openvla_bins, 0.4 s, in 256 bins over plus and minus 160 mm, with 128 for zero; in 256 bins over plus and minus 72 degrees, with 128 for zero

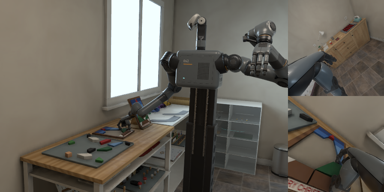R -159 276 1989, -2 99 14, -87 -9 49, 23, tips 17 19 108, 26 73 109, 6 45 65, -13 42 57. L 495 -105 1074, -3 99 15, 47 -12 87, 96, tips 17 13 122, 29 -106 123, 6 -107 125, -18 -107 121. Base. Camera 603, 3 -99 -15

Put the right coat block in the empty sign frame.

131 128 129 128 128 128 21 128 128 128 128 128 128 128 128 128 128 128 128 128 128 128 128 128 128 255 128 128 128 128 128 128 128 128 128 128 128 128 128 128 128
